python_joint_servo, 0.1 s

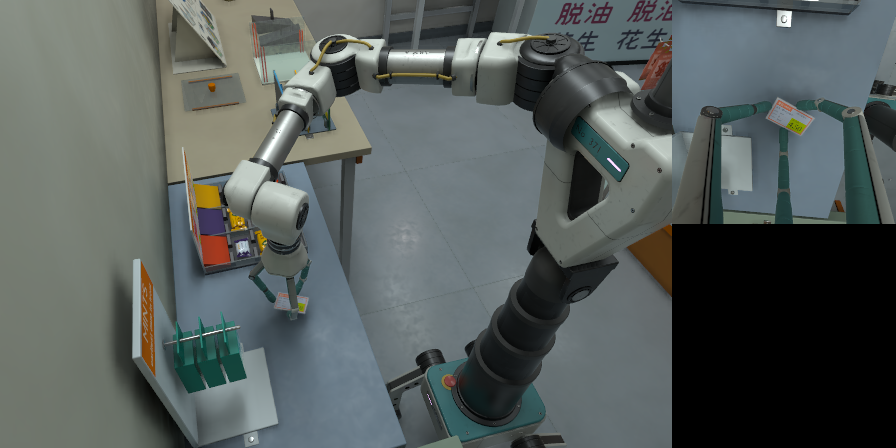R joints 80 39 -93 93 -103 81 80, 524 -131 45, 4 -5 -100, -91 40 -6, 44, tips 0 -28 199, 25 14 199, -25 14 199. Torso joints 400. Camera 560 419 886, -17 -65 -74, -97 24 1
arm.servo_j([1.395, 0.679, -1.630, 1.625, -1.801, 1.421, 1.389])
arm.gripper.move(0.044)
arm.move_thumb(0.000, -0.028, 0.199)
arm.move_index(0.025, 0.014, 0.199)
arm.move_middle(-0.025, 0.014, 0.199)
torso.move(0.400)

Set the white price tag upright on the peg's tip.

arm.servo_j([1.491, 0.583, -1.700, 1.730, -1.923, 1.530, 1.440])
arm.gripper.move(0.029)
arm.move_thumb(0.000, -0.025, 0.198)
arm.move_index(0.020, 0.012, 0.198)
arm.move_middle(-0.020, 0.012, 0.198)
